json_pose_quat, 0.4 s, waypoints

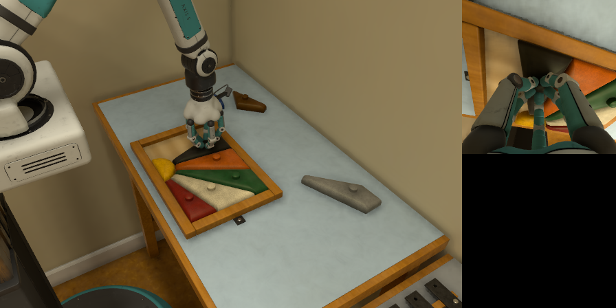R 485 83 48, 0 0 -100, -60 -80 0, 14, tips 0 -15 146, 16 -5 146, 10 13 146, -9 12 146, -13 -5 146. Base. Camera 113 -744 763, 37 67 -65, 87 -49 -2
{"arm": {"position": [0.485, 0.083, 0.048], "rotation": [0.000, -0.948, 0.317, 0.000], "gripper": 0.014, "thumb": [0.000, -0.015, 0.146], "index": [0.016, -0.005, 0.146], "middle": [0.010, 0.013, 0.146], "ring": [-0.009, 0.012, 0.146], "little": [-0.013, -0.005, 0.146]}, "base": [0.000, 0.000, 0.000]}

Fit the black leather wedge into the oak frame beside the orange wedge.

{"arm": {"position": [0.485, 0.083, 0.049], "rotation": [0.001, -0.951, 0.309, 0.002], "gripper": 0.018, "thumb": [0.000, -0.017, 0.146], "index": [0.018, -0.005, 0.146], "middle": [0.011, 0.014, 0.146], "ring": [-0.010, 0.014, 0.146], "little": [-0.016, -0.005, 0.146]}}
